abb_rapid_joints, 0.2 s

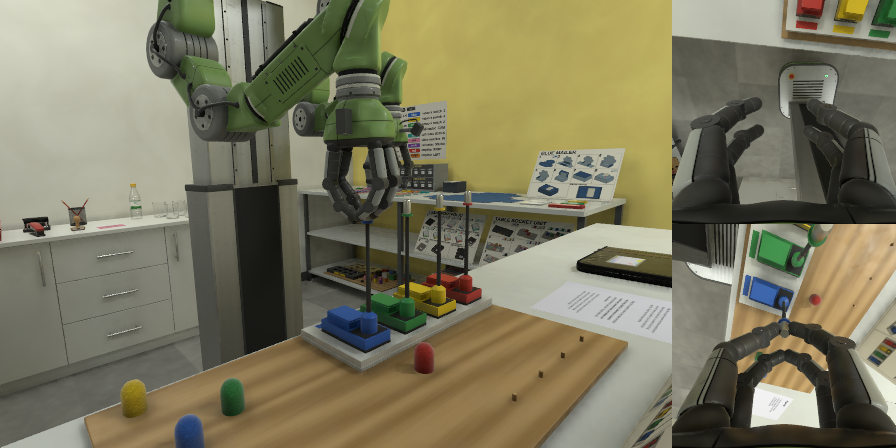R joints -5 -24 55 83 117 152 108, 424 -165 984, 0 0 -100, 97 25 1, 6, tips 18 -10 146, 18 12 146, -18 5 145, -18 -5 145. L joints -8 -63 48 126 56 -143 152, 221 180 993, 0 0 -100, -4 -100 0, 49, tips 18 33 147, 18 -32 147, -18 -32 147, -18 32 147. Torso joints 834. Base. Camera 775 -579 1057, -69 71 -17, 72 69 -3
T_ROB_R: MoveAbsJ [-5.3,-23.8,55.5,82.8,117.0,151.6,107.7], vmax, fine, tool0;
T_ROB_R: g_MoveTo 5.5;
T_ROB_R: Set_thumb [18.4,-9.8,145.5];
T_ROB_R: Set_index [18.4,11.7,145.7];
T_ROB_R: Set_middle [-18.4,5.1,145.3];
T_ROB_R: Set_ring [-18.4,-4.6,145.2];
T_ROB_L: MoveAbsJ [-7.6,-62.5,47.7,125.6,56.3,-143.4,151.9], vmax, fine, tool0;
T_ROB_L: g_MoveTo 49.3;
T_ROB_L: Set_thumb [18.4,32.8,146.5];
T_ROB_L: Set_index [18.4,-32.5,146.6];
T_ROB_L: Set_middle [-18.4,-32.5,146.6];
T_ROB_L: Set_ring [-18.4,32.5,146.6];
Set_torso [833.9];
Set_base [0.0,0.0,0.0];

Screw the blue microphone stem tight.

T_ROB_R: MoveAbsJ [-5.7,-25.3,55.1,85.4,115.2,153.5,136.4], vmax, fine, tool0;
T_ROB_R: g_MoveTo 0.0;
T_ROB_R: Set_thumb [18.9,10.3,134.9];
T_ROB_R: Set_index [19.4,-18.3,128.8];
T_ROB_R: Set_middle [-18.4,-23.1,127.1];
T_ROB_R: Set_ring [-18.4,23.1,127.0];
T_ROB_L: MoveAbsJ [-7.6,-62.8,48.2,125.5,56.7,-143.9,152.3], vmax, fine, tool0;
T_ROB_L: g_MoveTo 49.6;
T_ROB_L: Set_thumb [18.4,33.2,147.0];
T_ROB_L: Set_index [18.4,-32.4,146.9];
T_ROB_L: Set_middle [-18.4,-32.4,146.9];
T_ROB_L: Set_ring [-18.4,32.4,146.9];
Set_torso [831.9];
